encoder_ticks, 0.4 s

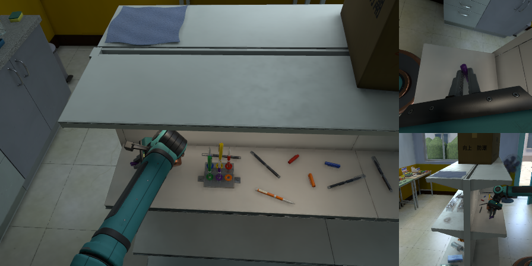R joints -17 -17 114 41 81 51, 431 264 87, -12 63 -76, 67 62 41, 12. Base. Camera 69 -292 923, 53 41 -74, 58 -82 -4
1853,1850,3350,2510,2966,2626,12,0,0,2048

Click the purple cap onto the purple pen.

2064,1852,3354,2720,3078,2851,0,0,0,2048
